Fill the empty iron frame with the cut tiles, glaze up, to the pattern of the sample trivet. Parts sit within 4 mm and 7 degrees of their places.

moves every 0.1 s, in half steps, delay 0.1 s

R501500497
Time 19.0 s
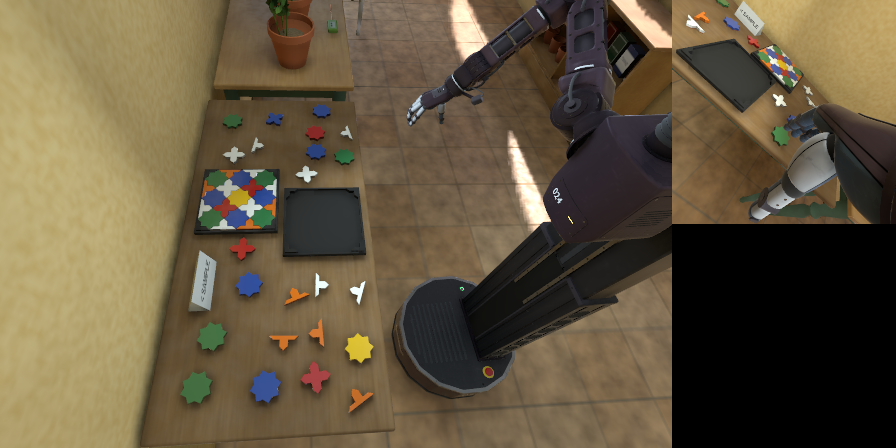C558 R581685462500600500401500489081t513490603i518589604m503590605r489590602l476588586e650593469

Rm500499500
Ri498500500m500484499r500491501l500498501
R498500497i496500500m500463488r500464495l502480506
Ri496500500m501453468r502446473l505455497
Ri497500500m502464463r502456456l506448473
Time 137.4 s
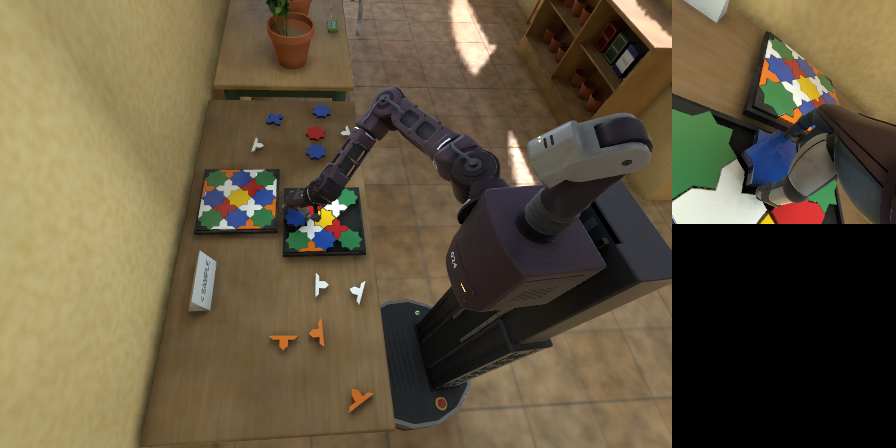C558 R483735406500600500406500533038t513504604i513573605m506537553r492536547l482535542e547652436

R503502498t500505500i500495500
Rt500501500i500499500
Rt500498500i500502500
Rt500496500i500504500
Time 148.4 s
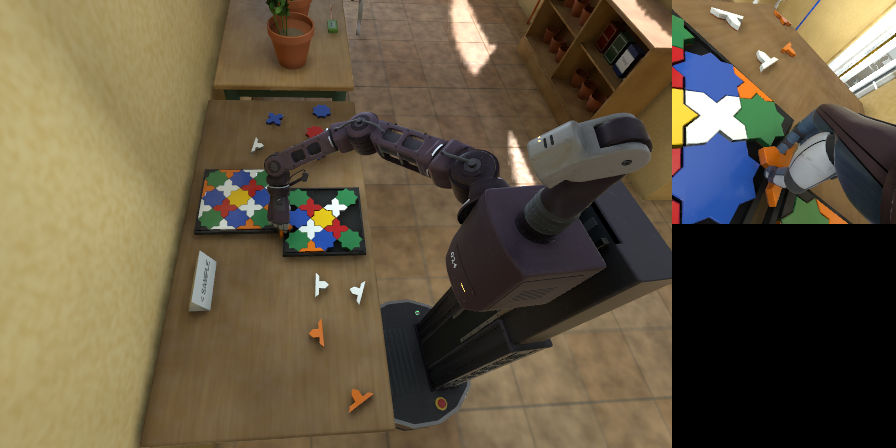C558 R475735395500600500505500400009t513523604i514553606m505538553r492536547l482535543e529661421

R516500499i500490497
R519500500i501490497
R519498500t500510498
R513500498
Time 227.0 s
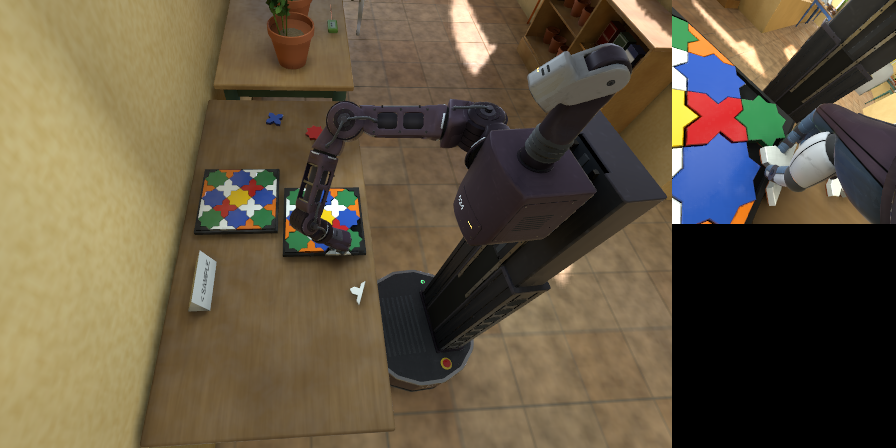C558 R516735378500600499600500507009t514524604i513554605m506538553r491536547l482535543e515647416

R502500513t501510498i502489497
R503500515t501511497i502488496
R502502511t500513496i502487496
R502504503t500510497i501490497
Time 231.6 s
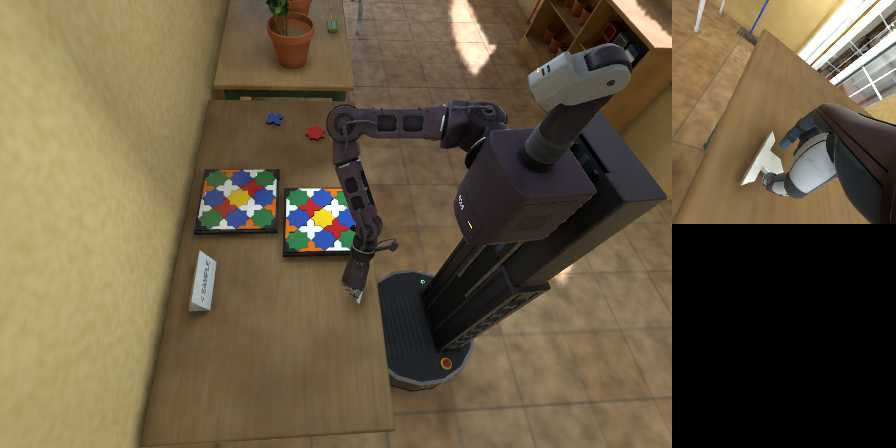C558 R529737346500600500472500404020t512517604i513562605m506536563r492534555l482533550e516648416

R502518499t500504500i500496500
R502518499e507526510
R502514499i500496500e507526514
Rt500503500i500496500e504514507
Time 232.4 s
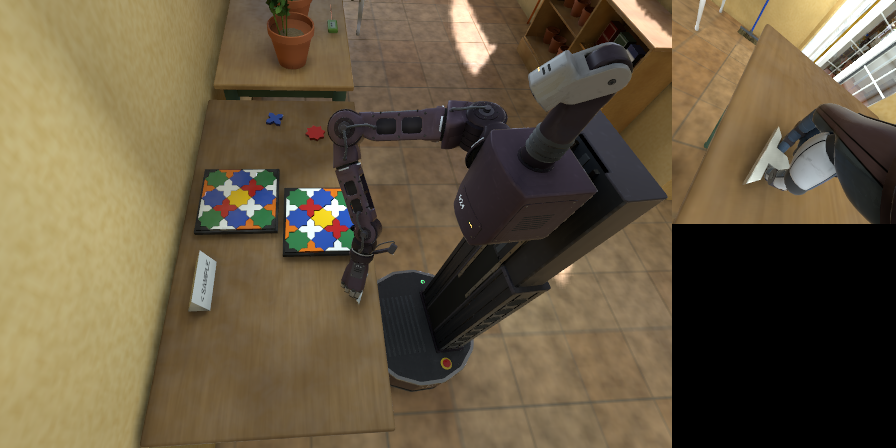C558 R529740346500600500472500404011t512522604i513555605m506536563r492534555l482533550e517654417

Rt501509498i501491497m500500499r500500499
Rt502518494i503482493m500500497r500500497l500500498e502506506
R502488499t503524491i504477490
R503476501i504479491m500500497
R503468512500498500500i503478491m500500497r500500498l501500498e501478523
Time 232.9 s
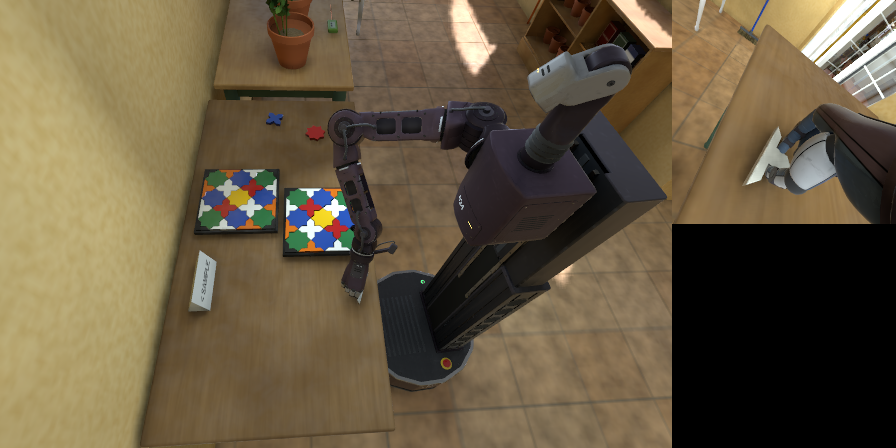C558 R529739346500600500472500404008t513524604i513553604m506536560r492534553l482533548e517654418

R506466527500494500500t502522492i503478491r500500498e507480543
R510470556500490500500m500500497r500500498l501500498e516480568
R514478579500484500500t504522492r500500498l500500498e527480590
R519488598500480500500e543484606
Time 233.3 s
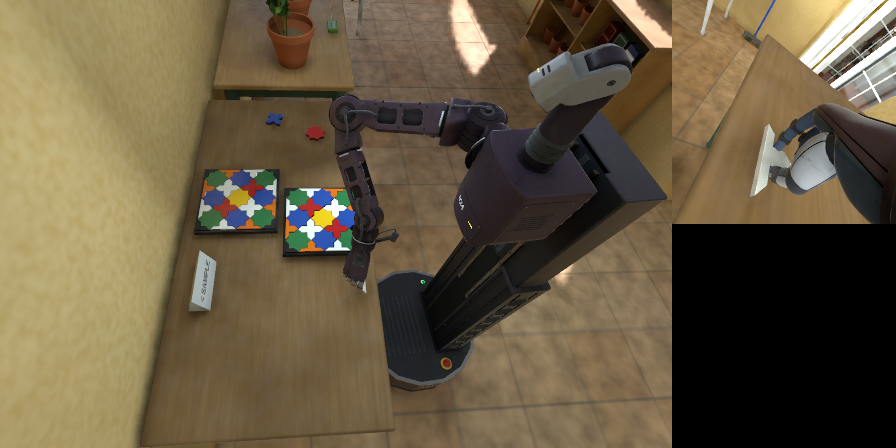C558 R530732356500600500478500403007t509525603i518553605m506536556r492533551l483533546e520648433

R520496607500480500500t508522492i499478490m500500498r500500498l500500498e553480606
R520500607500480500500e554470594
R519502602502480499500e546458570
R514502584502484499500t507523492i502478491m500501498r500501499l500501499e544470557
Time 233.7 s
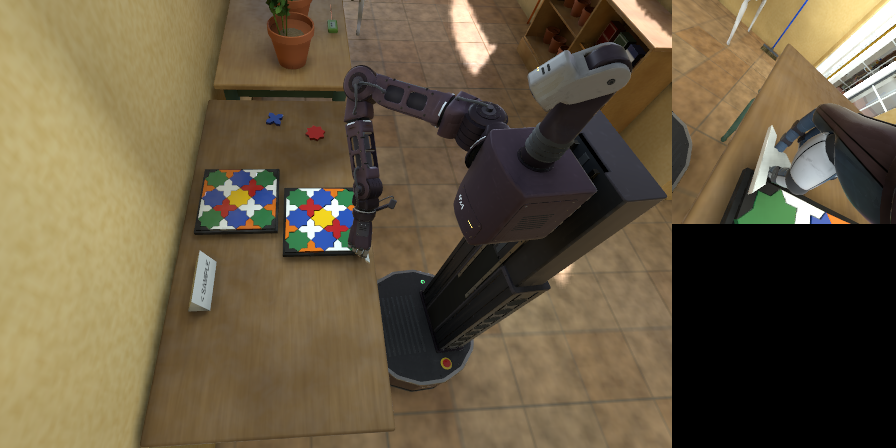C558 R533731376500600499491499400008t511524604i515553605m506536555r492533549l482533544e529645450

R509504566502488499500e543486548
R508506557503488501500t503521492i503480492e543500541
R509506547501490502500t500519493i503482493r500501499l500501500e540502536
R507506533500492500500t499515495i503484494e530506524
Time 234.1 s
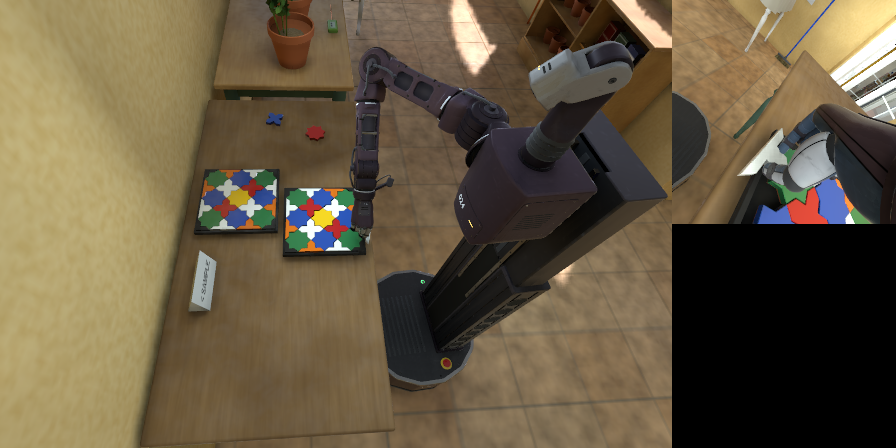C558 R536732393500600500501500400008t517525604i513553605m506537553r492534548l482534543e539641462

R498510518t498514496i503485495e513508508
R492514505i503486495r499501499e499508498
R492510498t498514496i502486495e496504498
Rt499515495i502485495e500504500
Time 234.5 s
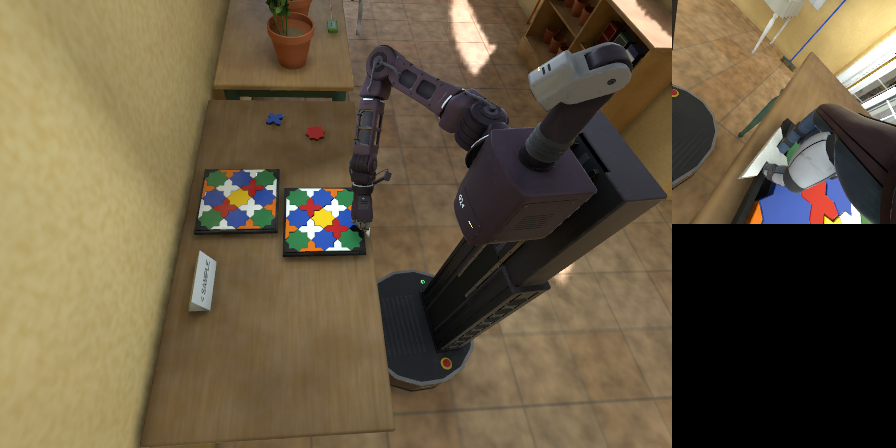C558 R535734398500600499505499400009t516524604i514553605m506537553r492535547l482535543e542642465

R501500497t500518494i502483494r500501500
Rt501520493i503481493
Rt501522492i503479491
Ri504479492
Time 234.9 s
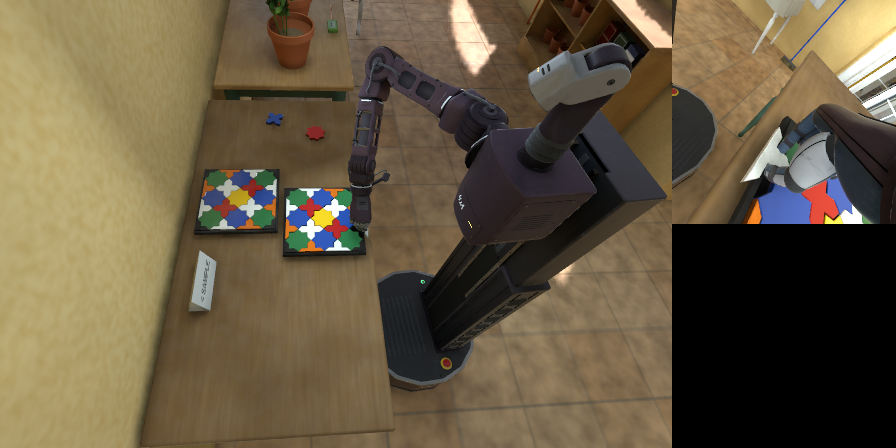C558 R535735398500600500505500400009t514524604i513553605m506537553r491536547l482535543e542643465

Rt501521493
Rt501520493i503480492
R502500496
Rt505520493i499480492
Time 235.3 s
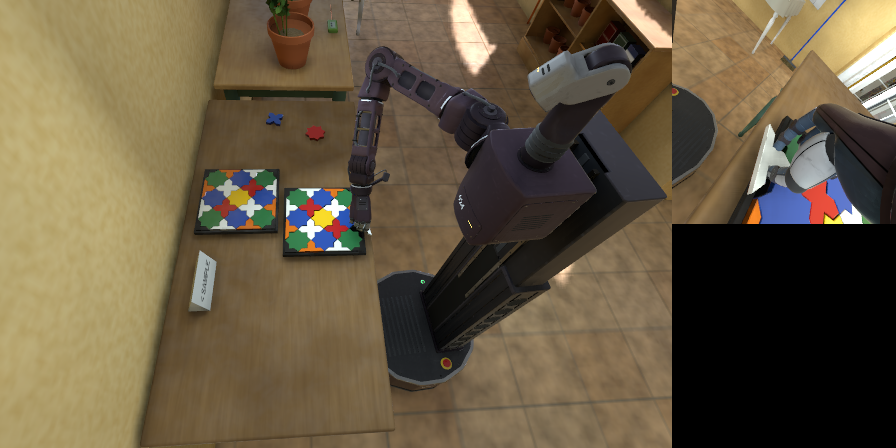C558 R535735398500600500505500400008t511524604i513553605m506537553r491536547l482535543e542643465

Rt504518494i503483494
Rt503515495i502485495
R501498497t502512497i502488497
R498500497500498500500t501511497i502489497
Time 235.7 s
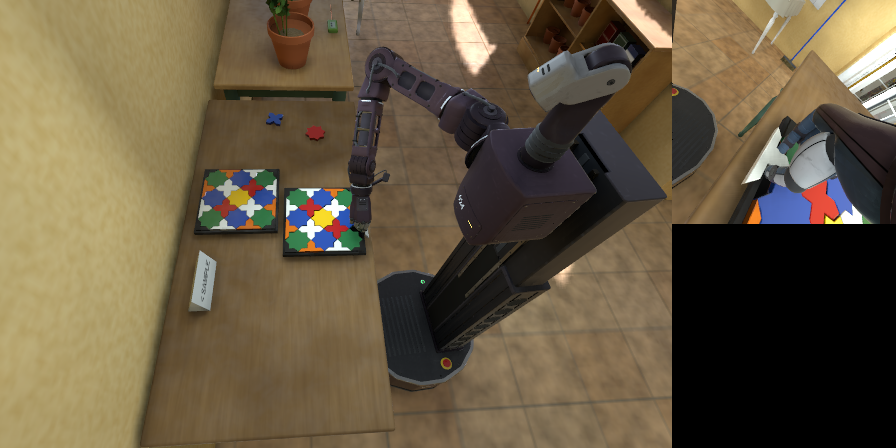C558 R535735397500600500505500400009t514524604i513553605m506537553r491536547l482535543e542643465

R494500494t501510498i502490497e504508502
R490500495t500508498i501492497
R486500497t500507498i501493498
R483500497m500500501r500500501e504510502
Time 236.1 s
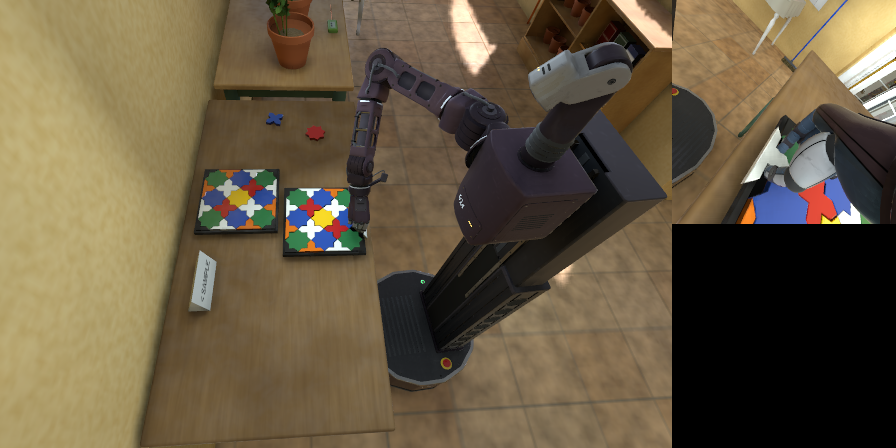C558 R533735397500600500506500400010t514523605i513554605m506537553r491536547l482535543e542644464

R486500497t500511497i501489497e508514505
R494500499t501517495i503483494e508510505
R497502499t501513496i502487496e505504504
Rt501503499i501497499e507510503
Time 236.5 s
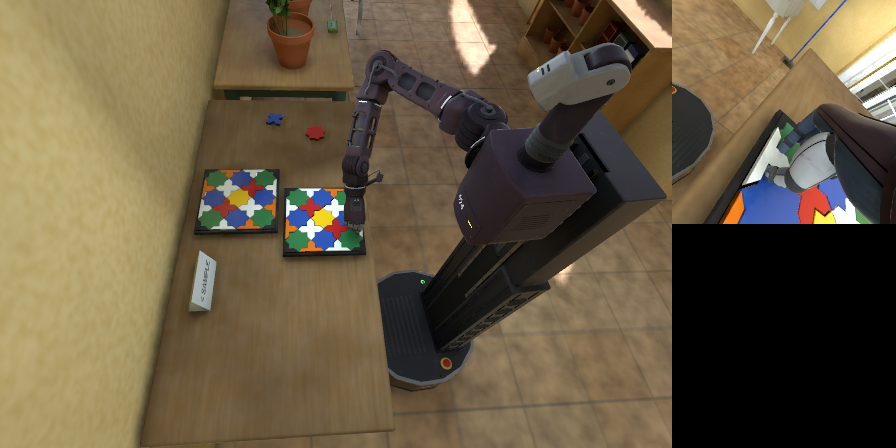C558 R530735397500600500506500400009t513524604i513554605m506537553r492536548l482535543e543646465

Rt501498500i500502500r500500499
Rt501496500i500504500
Rt500496500i500505500m500500499
hold
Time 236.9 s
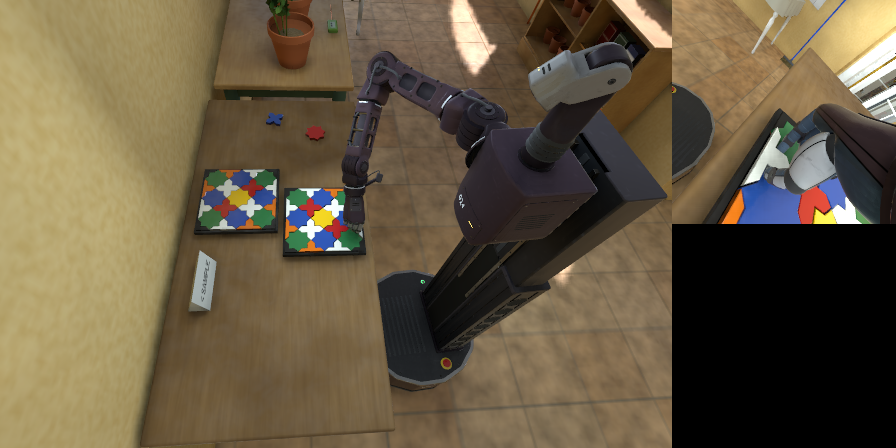C558 R530735397500600500506500400013t514521604i513556605m506537553r492536547l482535543e544647465

Rt500497500i500504500
hold
Rt500498500
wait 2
R503488498i499501501
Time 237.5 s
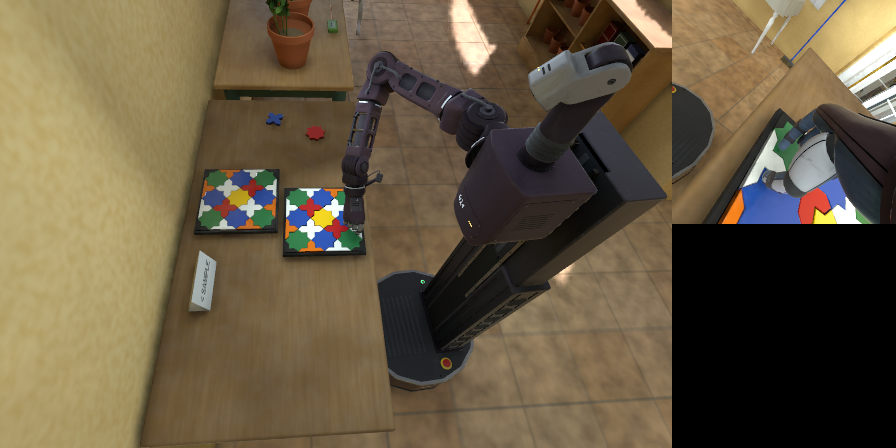C558 R530735397500600500506500400018t514518604i513560605m506537553r492536547l482535543e544647465

R502474496e516494513
R501458497t500501500m500499504r500498502l500499503e528496520
R502446499t499501500m500500505r500498505e535494525
R502442499m500500505r500500504l501498503e533492521
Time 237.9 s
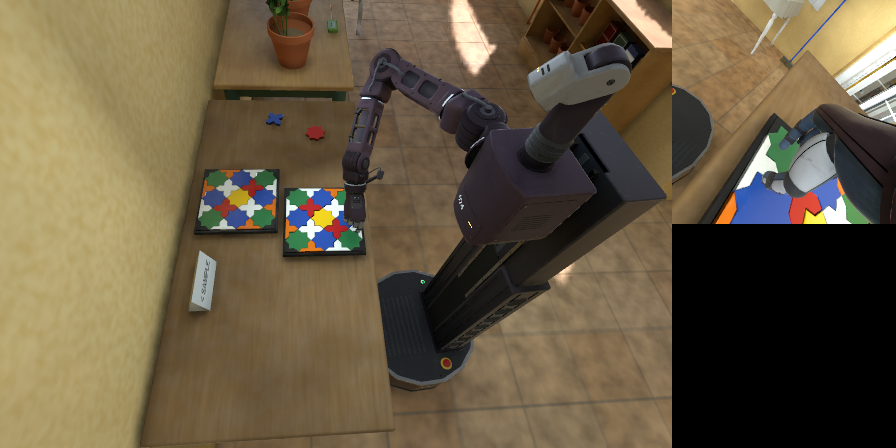C558 R530728397500600500506500400018t513518604i512561606m506537554r492535548l482534544e549645469

R501442497i500500499m499500505r500500503l501498503e525486517
R501442497m499500505e520482513
R502444499t500495500i500505499m500500502r500500502l500499502e520480513
R500452512500508500500t500483500i500517500m500500502r500500502
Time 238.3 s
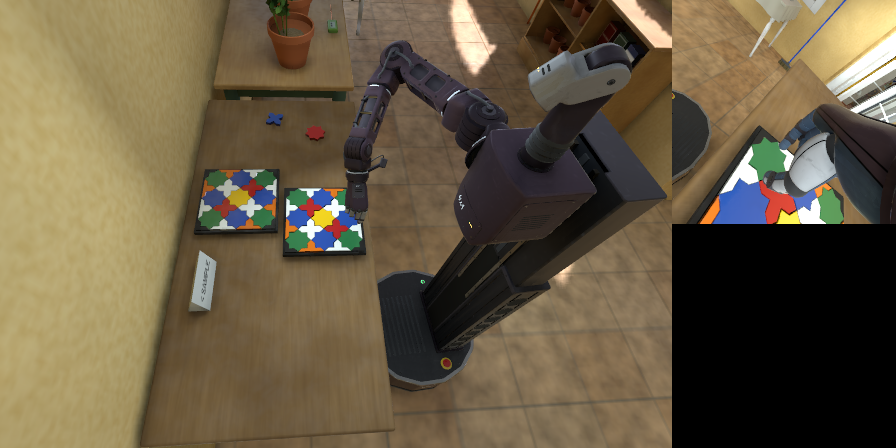C558 R530716397500600500506500400018t513518604i512561605m505537561r492534552l482532548e554641473

R500466529502518499500t500480500i500519500l500500501
R501482559502532499500t500485500r500500502
R499494589500548500500l500501501
R498500606500558500500
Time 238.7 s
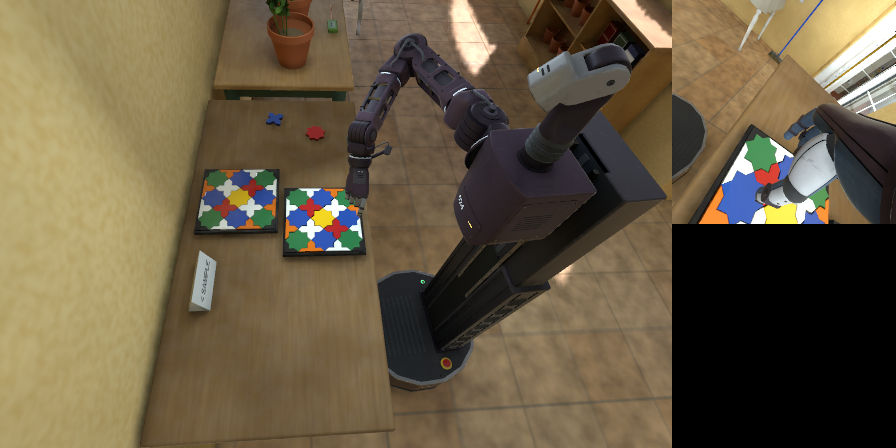C558 R530709407500600500487500401046t513499604i512580605m505536562r492534555l482532549e571641480

R498500614500562500500r500499501
R497500616500564500500
R496500618502564499500e604506499
R496500610502560499500e584508493
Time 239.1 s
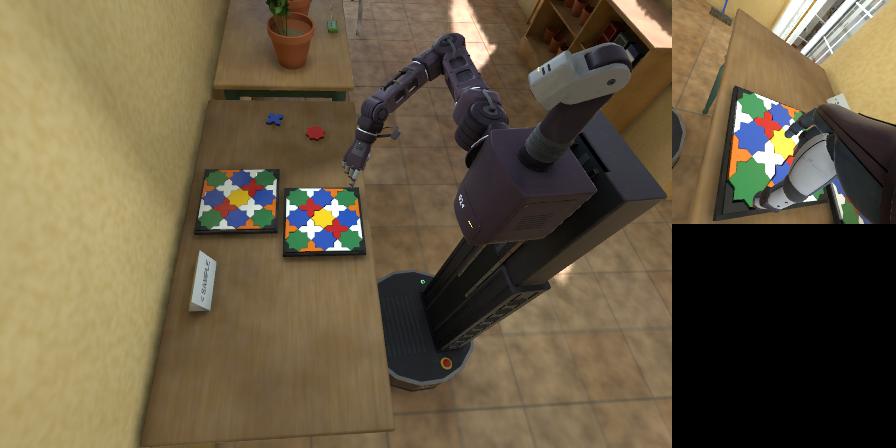C558 R529709433500600499442499418048t513498604i512580605m505536562r492534556l482533550e597642482

R494502597502552499500e559506492
R495502570503538501500
R497500543503524501500
R498498518502512499500
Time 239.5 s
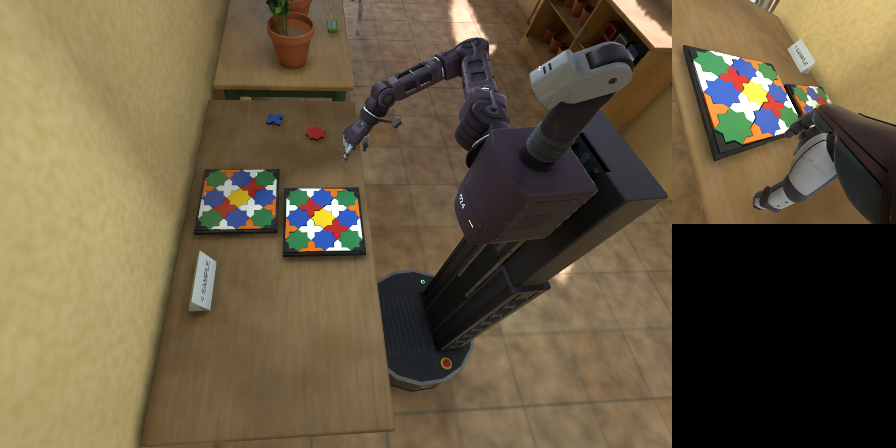C558 R528710452500600500418500442048t513498604i512580605m505536562r492534556l482533550e607643481

hold
hold
hold
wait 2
R498500497
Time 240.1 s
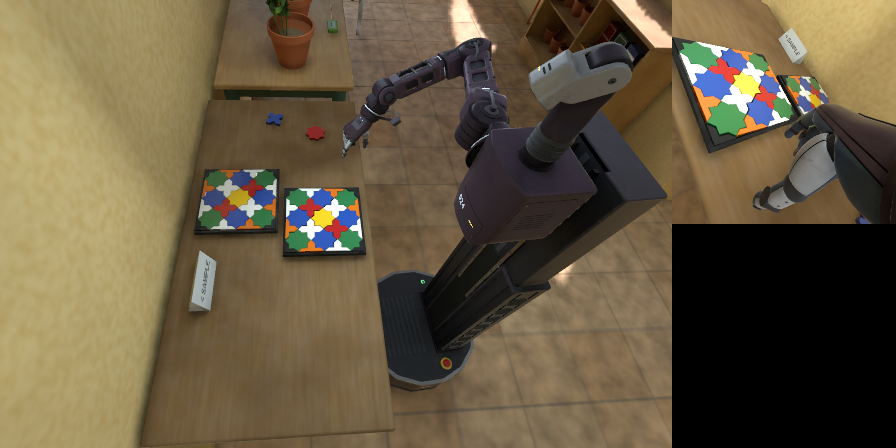C558 R528709453500600500416500445048t513498604i512580605m505536562r492534556l482533550e607643481

R495500496
hold
hold
R501500497
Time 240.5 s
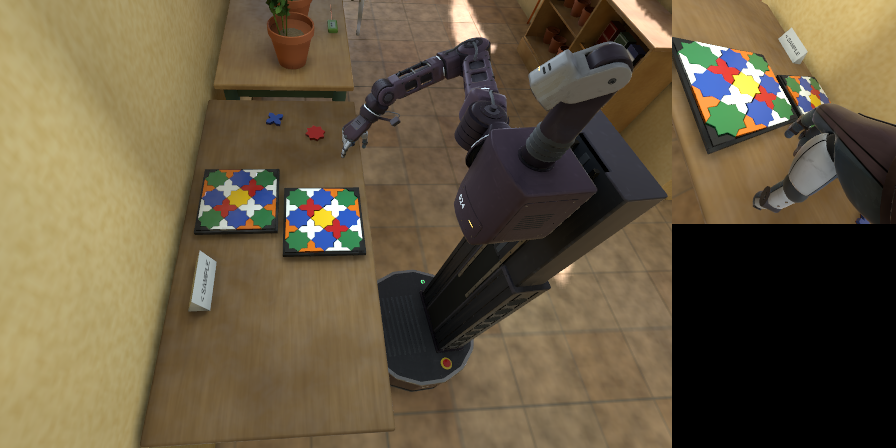C558 R527709453501600500416501445048t513498604i512580605m505536562r492534556l482533550e606643481

hold
hold
hold
hold
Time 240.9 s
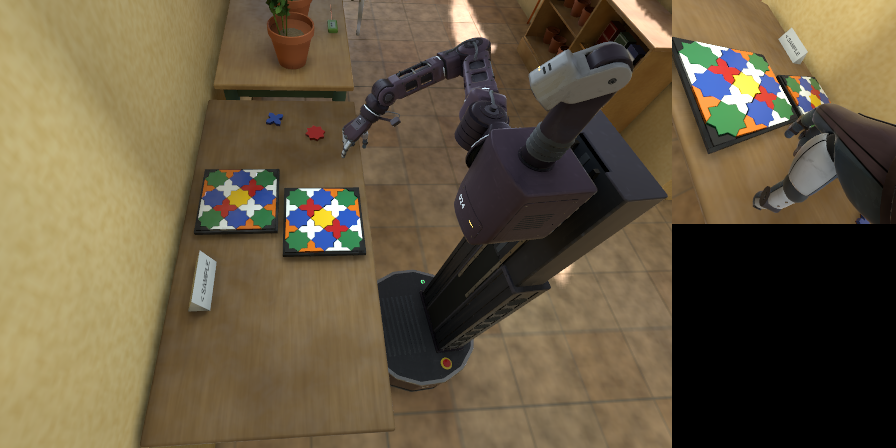C558 R528709453500600500416500445048t513498604i512580605m505536562r492534556l482533550e606643481

hold
hold
hold
hold
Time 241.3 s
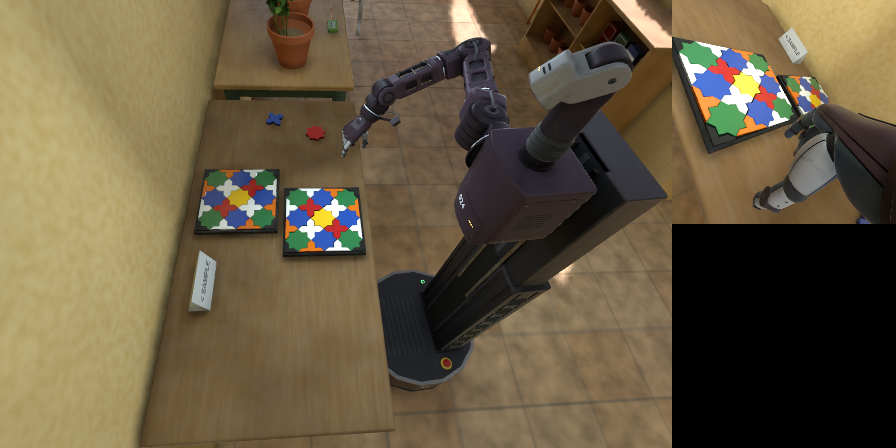C558 R528709453501600500416500445048t513498604i512580605m505536562r492534556l482533550e606643481

done
